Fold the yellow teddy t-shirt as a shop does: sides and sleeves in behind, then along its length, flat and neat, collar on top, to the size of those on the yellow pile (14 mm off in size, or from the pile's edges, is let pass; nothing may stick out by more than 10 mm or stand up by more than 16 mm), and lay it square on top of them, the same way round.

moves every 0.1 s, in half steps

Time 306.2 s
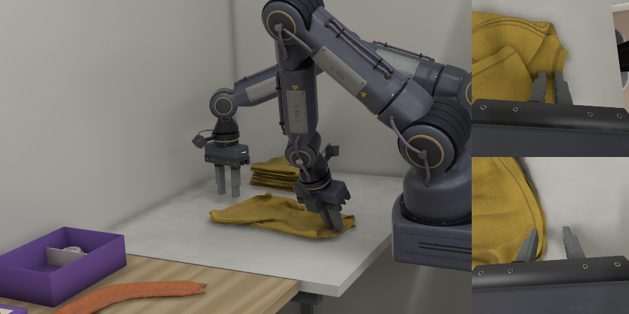C513 R489634726500600500425499567037e562550723 L547640669531589535574500433012e525518615

R563474515500502500497
R575486514
R579498511500500500500
R569506505
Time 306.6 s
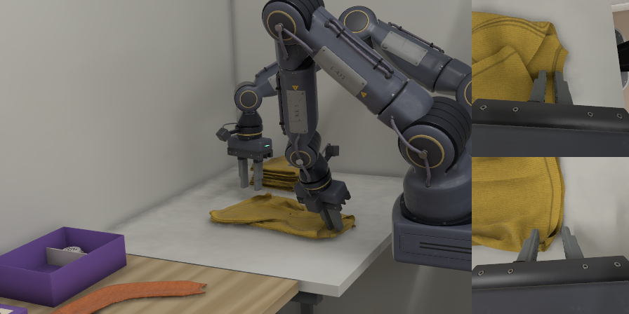C513 R504632729499600501426499567034e572536730 L547640669531588535574500433012e525518615

R554510503
R531514502
R515518502
R505524499
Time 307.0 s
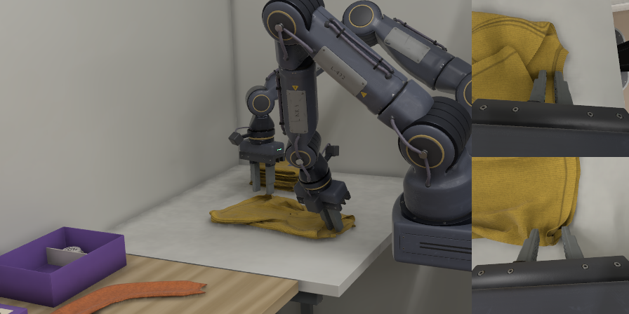C513 R509636729499600501426499567034e575533732 L547640669531588535574500433012e525518615

R503526499
R503524499
R502518501
R501510498
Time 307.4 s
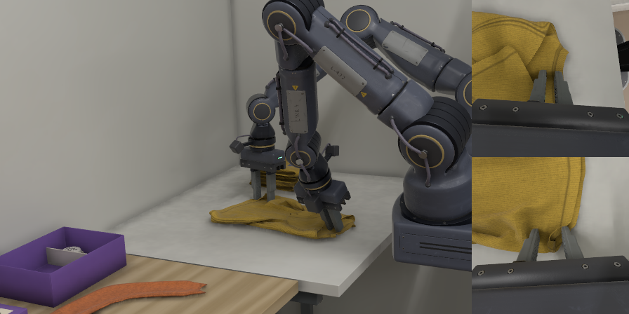C513 R510640729500600501426499567034e574536733 L547640669531588535574500433012e525518615

R501504498
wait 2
L504502498
hold
L503504499
hold
R502500501
hold
R499502502
